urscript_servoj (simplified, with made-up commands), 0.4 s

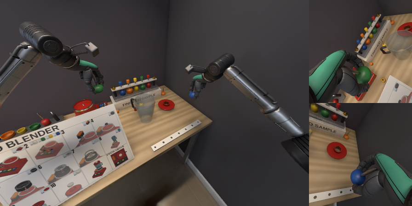R joints 59 42 -41 99 45 -86 36, 578 -215 259, 0 1 -100, 100 -1 0, 38, tips 15 19 124, 24 73 126, 6 72 125, -10 42 56, -22 41 51. L joints 60 54 -31 114 57 -97 38, 503 250 344, 1 0 -100, -100 0 -1, 43, tips 15 -15 124, 24 -73 125, 6 -73 126, -10 -43 56, -22 -41 51. Torso joints 327. Base. Head 0 36. Camera 111 -1 575, 78 0 -63, 0 -100 0
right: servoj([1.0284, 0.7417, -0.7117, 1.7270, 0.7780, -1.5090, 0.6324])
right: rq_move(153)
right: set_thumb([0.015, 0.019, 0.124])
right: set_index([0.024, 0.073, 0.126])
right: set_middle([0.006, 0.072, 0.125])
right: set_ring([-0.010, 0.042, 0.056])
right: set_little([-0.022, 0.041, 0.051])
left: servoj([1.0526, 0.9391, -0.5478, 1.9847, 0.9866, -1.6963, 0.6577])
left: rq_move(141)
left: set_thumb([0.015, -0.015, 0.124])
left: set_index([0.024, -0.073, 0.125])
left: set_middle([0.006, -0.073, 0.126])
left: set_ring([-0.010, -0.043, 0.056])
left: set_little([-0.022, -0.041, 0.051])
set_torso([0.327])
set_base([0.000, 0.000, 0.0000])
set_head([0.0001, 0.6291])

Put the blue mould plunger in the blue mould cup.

right: servoj([1.0291, 0.7416, -0.7124, 1.7324, 0.7760, -1.5128, 0.6360])
right: rq_move(192)
right: set_thumb([0.017, 0.031, 0.122])
right: set_index([0.023, 0.065, 0.125])
right: set_middle([0.006, 0.068, 0.124])
right: set_little([-0.021, 0.041, 0.051])
left: servoj([1.0483, 0.9451, -0.5427, 1.9887, 0.9909, -1.6938, 0.6578])
left: rq_move(181)
left: set_thumb([0.016, -0.028, 0.123])
left: set_index([0.023, -0.068, 0.124])
left: set_middle([0.006, -0.067, 0.124])
left: set_little([-0.021, -0.041, 0.051])
set_base([-0.025, 0.074, 0.0031])
set_head([-0.0026, 0.6261])
